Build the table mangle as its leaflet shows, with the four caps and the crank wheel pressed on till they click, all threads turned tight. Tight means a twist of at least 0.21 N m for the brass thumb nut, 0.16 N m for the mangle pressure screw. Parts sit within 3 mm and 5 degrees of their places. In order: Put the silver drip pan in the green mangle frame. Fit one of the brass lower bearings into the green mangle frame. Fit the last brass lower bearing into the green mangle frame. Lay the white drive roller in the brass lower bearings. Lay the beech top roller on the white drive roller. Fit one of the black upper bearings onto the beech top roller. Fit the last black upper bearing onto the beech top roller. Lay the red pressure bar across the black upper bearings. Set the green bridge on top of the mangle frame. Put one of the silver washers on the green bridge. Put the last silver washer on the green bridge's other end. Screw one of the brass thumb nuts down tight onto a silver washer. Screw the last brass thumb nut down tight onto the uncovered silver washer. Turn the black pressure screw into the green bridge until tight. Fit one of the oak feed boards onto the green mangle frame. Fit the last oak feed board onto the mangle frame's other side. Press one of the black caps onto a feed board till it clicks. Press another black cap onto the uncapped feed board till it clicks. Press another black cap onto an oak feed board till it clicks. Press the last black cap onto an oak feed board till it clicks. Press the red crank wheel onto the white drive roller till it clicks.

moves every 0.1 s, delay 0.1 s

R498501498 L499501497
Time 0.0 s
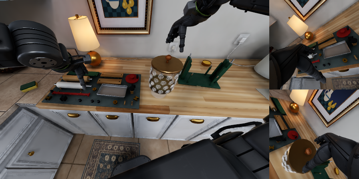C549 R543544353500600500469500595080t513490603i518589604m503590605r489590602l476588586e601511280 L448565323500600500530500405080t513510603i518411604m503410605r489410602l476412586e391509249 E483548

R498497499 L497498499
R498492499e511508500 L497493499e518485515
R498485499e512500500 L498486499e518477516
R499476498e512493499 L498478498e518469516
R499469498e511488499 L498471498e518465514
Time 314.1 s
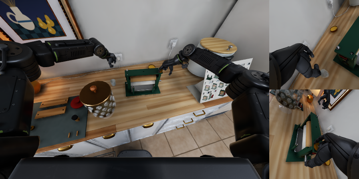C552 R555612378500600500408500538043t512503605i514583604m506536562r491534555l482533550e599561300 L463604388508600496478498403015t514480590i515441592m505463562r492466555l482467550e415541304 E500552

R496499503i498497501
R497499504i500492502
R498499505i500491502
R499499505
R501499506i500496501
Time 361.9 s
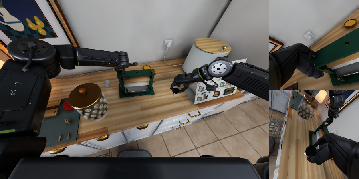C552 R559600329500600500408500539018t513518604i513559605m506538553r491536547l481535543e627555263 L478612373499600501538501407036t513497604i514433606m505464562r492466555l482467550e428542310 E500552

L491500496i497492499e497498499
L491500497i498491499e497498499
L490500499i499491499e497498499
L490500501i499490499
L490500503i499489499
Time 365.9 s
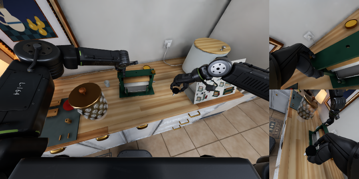C552 R559600329500600500408500539018t512518604i513560606m506538553r491536547l481535543e626556265 L479612376499600501539501408033t513497604i513437605m505464562r492466555l482467550e430543312 E500552

L497498506t500494500i499493500
L501494510i499496500
L498491512t499494500
L491490513t499496500i499492501
L482494512i500494500
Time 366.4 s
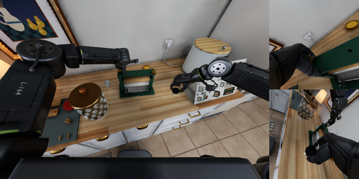C552 R559601329500600500408500539018t514518604i513559606m506538553r491536547l481535543e627555264 L479610379499600500539501408027t513490604i513437605m505464562r492466555l482467550e432543311 E500552

L475498512501500500500t500498500i499493500
L476505510
L484512506i499499500
Rt500514497 L493512503i500502500
hold
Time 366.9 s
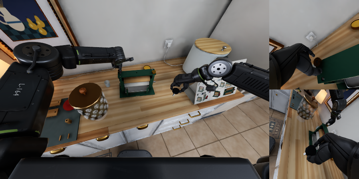C552 R559600329500600500408500539018t514518604i513559606m506538553r491536547l481535543e628555263 L472612383499600501539501408027t512488604i512432605m505464562r492466555l482467550e429545310 E500552

hold
L500500498
hold
hold
Lt500496500i500504500
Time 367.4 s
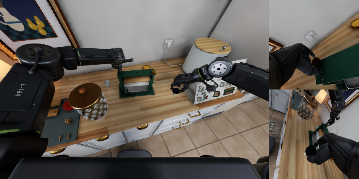C552 R559600328500600500408500539018t513518604i513559606m506538553r491536547l481535543e627555263 L472613384499600501539502408026t512488604i513433605m505464562r492466555l482467550e429546311 E500552

L500499497t500495500i500505500
L501499496
Lt500496500i500504500
Lt500496500i500504500
Lt500496500i500504500
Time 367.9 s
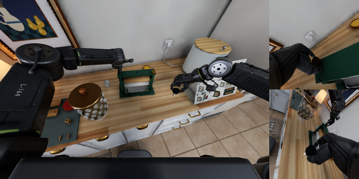C552 R559600328500600500408500539018t513518604i513559606m506538553r491536547l481535543e627555263 L473613383499600501539502408018t513483604i513439605m505464562r492466555l482467550e429546310 E500552

L499499499500503500500t500496500i500504500
L499499499500511500500t500496500i500499500e495496498
L499499498500520500500t500497500i500503500
L498499498500526500500t502481494i503519494m500500498r500500499l500500499
L498499499500528500500t504467485i506533485m500500497r500500497l500500498
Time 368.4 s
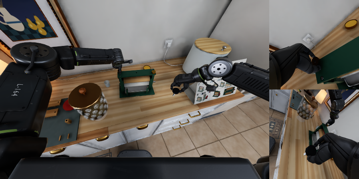C552 R559600328500600500408500539018t513518604i513559606m506538553r491536547l481535543e627555263 L473613383498600501525501403014t513479605i513441605m505464562r492466555l482467550e427545310 E500552

L498499499500528500500t505461479i507538478l501500498
L499499499500528499500i507537479m500500497l501500498
L499499499500526499500t502462479i508538479m500500497r500500498l501499498
L500499499500524499500i508538478r500500498
L501499499500522500500t498463479i508539478m500500497r500500498l500500498
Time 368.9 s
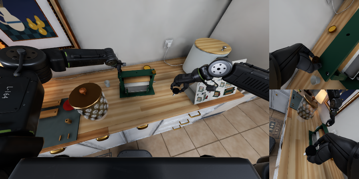C552 R559600329500600500408500539018t513518604i513559606m506538553r491536547l481535543e628555263 L473613383499600501486501401009t519475604i512443605m505463558r492466552l483467547e420546307 E500552

L501499499500520500500e495503498
L501499499500519500500t496463480m500500497r500500498l500500498
L501499499500517500500
L501499498500513500500
L501499498500509500500t495463479m500499499r500499498l500499499
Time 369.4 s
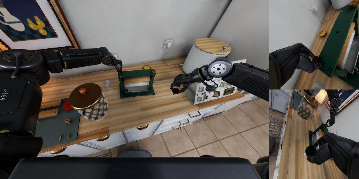C552 R559601329500600500408500539018t513518604i513559606m506538553r491536547l481535543e628555263 L473613383499600501459501409009t519475604i512443605m506463554r492466549l482467544e417547306 E500552

L501499498500506500500
L501499498500505500500
L501499498500506500500
L501499498499506500500t494463480i508540477r499499499l500499499
L501499498499506500500
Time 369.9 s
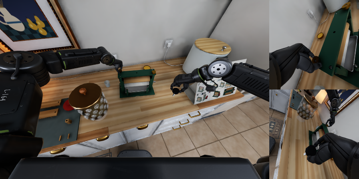C552 R559601328500600500408500539018t513518604i513559606m506538553r491536547l481535543e627555263 L472613383499600501451501413010t519475604i512443605m505462553r492465548l482466544e416549306 E500552

L501499498499505500500
L501499498500505500500t493463479
L501499498500505500500
L501499498500506500500
L501499498500506500500t492463479i507540476r500499500
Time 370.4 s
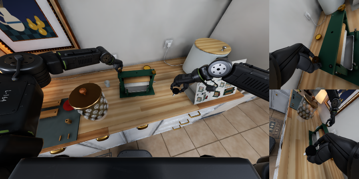C552 R559601328500600500408500539018t513518604i513559606m506538553r491536547l481535543e627555263 L472613383499600501446500416010t519475604i512442605m505462553r491464547l482465543e416550306 E500552

L501499498500506500500
L501499498500505500500
L500499499500500500500
Lt492464480
hold
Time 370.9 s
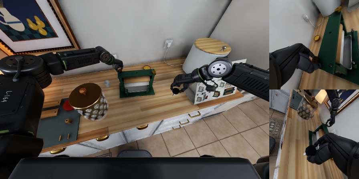C552 R559601329500600500408500539018t513518604i513559606m506538553r491536547l481535543e627555263 L473613383499600501442500418010t517475604i512442605m505462553r491464547l482465543e416551306 E500552

hold
hold
R490499509 L499499499500498500500t494469485i506535483
R480499519 L499499499500495500500t496488496i503515496
R467499531 L499499499500493500500t500501500i500499500
